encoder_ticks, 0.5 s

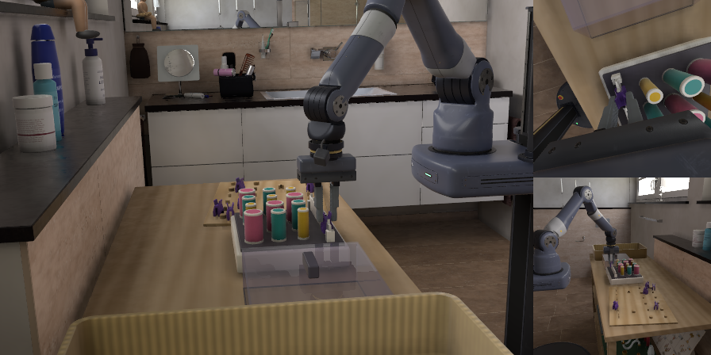R joints -37 53 79 0 48 -53, 464 300 879, 0 0 -100, 100 0 0, 17. Torso joints 555. Base. Camera 703 1532 1256, -9 -97 -23, -99 10 -3
1632,2654,2948,2047,2589,1440,17,555,0,0,2048

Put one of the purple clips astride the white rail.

1631,2654,2947,2047,2591,1440,32,555,0,0,2048
